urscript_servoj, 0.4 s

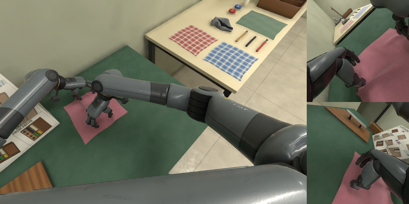R joints 55 4 -66 69 85 -66 -62, 426 199 37, -2 3 -100, -56 83 3, 54, tips 17 11 124, 27 81 124, 6 82 125, -13 40 67. L joints 20 52 -28 87 82 -54 -44, 581 297 38, 3 -3 -100, -58 82 -4, 54, tips 17 -11 124, 27 -82 124, 6 -82 125, -13 -40 67. Torso joints 720. Base. Head -6 58. Camera 118 -7 659, 52 -5 -85, -10 -100 0
servoj([0.9523, 0.0655, -1.1552, 1.2078, 1.4824, -1.1439, -1.0895]) # right
rq_move(112) # right
set_thumb([0.017, 0.011, 0.124]) # right
set_index([0.027, 0.081, 0.124]) # right
set_middle([0.006, 0.082, 0.125]) # right
set_ring([-0.013, 0.040, 0.067]) # right
servoj([0.3540, 0.9163, -0.4826, 1.5243, 1.4304, -0.9438, -0.7761]) # left
rq_move(111) # left
set_thumb([0.017, -0.011, 0.124]) # left
set_index([0.027, -0.082, 0.124]) # left
set_middle([0.006, -0.082, 0.125]) # left
set_ring([-0.013, -0.040, 0.067]) # left
set_torso([0.720])
set_base([0.000, 0.000, 0.0000])
set_head([-0.0994, 1.0177])

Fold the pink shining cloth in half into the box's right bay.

servoj([0.9601, 0.0610, -1.1496, 1.2015, 1.4928, -1.1593, -1.1051]) # right
rq_move(116) # right
set_thumb([0.017, 0.013, 0.124]) # right
set_index([0.027, 0.080, 0.124]) # right
set_middle([0.006, 0.081, 0.125]) # right
servoj([0.3464, 0.9252, -0.4758, 1.5393, 1.4282, -0.9432, -0.7610]) # left
rq_move(116) # left
set_thumb([0.017, -0.012, 0.124]) # left
set_index([0.027, -0.081, 0.124]) # left
set_middle([0.006, -0.081, 0.125]) # left
set_base([0.000, 0.000, -0.0003])
set_head([-0.0965, 1.0176])
